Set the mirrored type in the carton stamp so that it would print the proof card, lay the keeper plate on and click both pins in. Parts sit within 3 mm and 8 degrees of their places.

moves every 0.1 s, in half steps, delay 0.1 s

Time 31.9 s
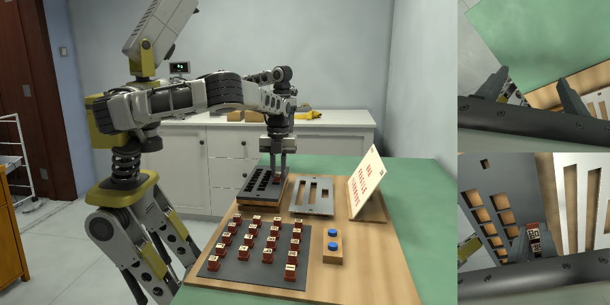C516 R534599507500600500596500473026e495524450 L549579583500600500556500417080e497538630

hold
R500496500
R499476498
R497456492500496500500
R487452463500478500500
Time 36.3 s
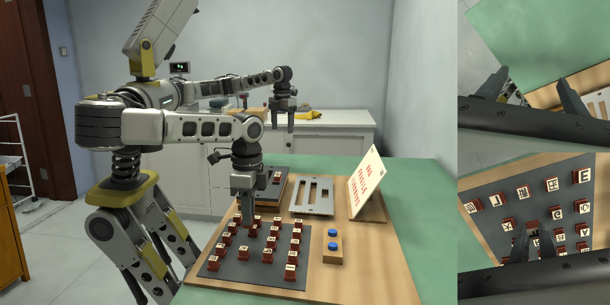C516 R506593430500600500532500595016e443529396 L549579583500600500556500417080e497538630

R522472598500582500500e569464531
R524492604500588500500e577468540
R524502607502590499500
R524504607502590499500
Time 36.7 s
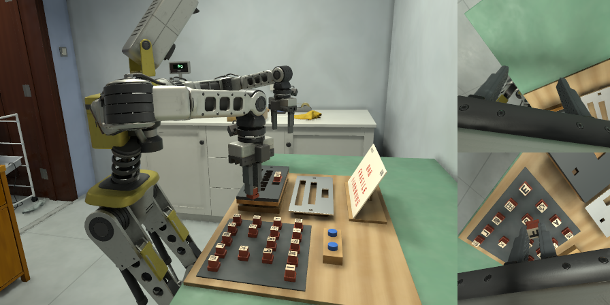C516 R511586450500600499579501562016e457522403 L549579583500600500556500417080e497538630

R524502604502590499500
R524502600502586499500
R520506588502570499500e557484560
R515512569500552500500
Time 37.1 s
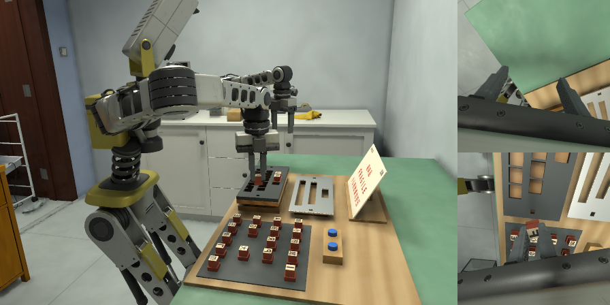C516 R516586473500600500600500500016e474518416 L549579583500600500556500417080e497538630

R511514545502532499500
R506516527502514499500
hold
R499504503
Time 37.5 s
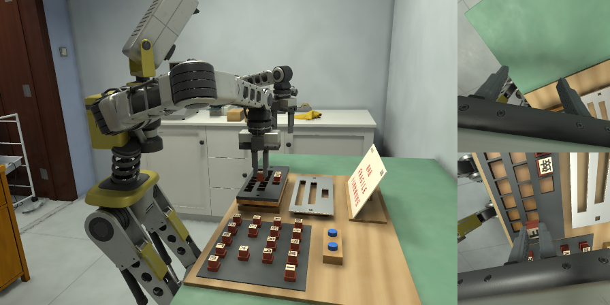C516 R519589484500600500596500473016e481517424 L549579583500600500556500417080e497538630

R500500500
hold
R500502500
R499514498
R499528498
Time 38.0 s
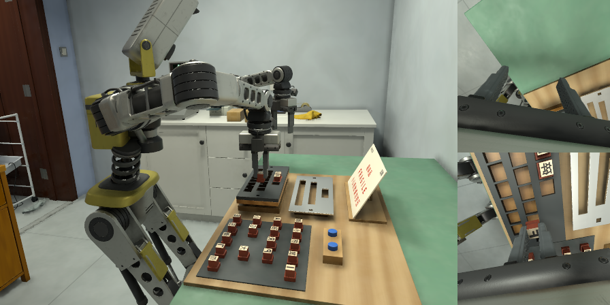C516 R519590485500600500596500473016e482518425 L549579583500600500556500417080e497538630

R500530500
R500528500
R502524499
R503518501
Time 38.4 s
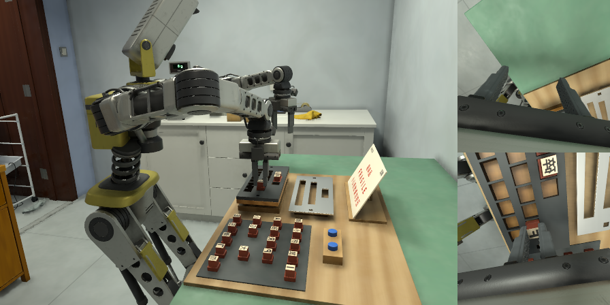C516 R518597484500600500596500473016e483521425 L549579583500600500556500417080e497538630

R501510502
hold
hold
R503502501500500500510
hold
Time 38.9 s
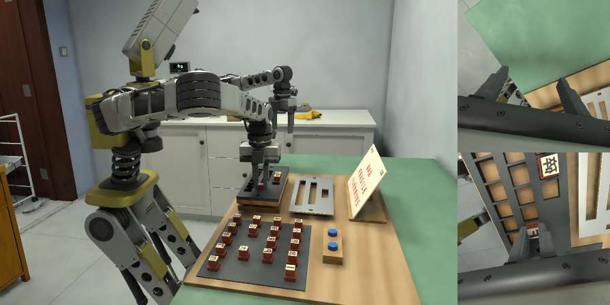C516 R519598484500600500596500473016e483522425 L549579583500600500556500417080e497538630

hold
R500500500
R499494498
R499476498
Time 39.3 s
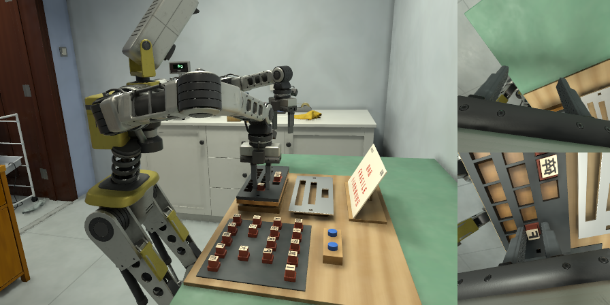C516 R519599485500600500596500473026e484522425 L549579583500600500556500417080e497538630

R499456491
R500452457
R500462421500500500503e451484449
R499482395e440496439
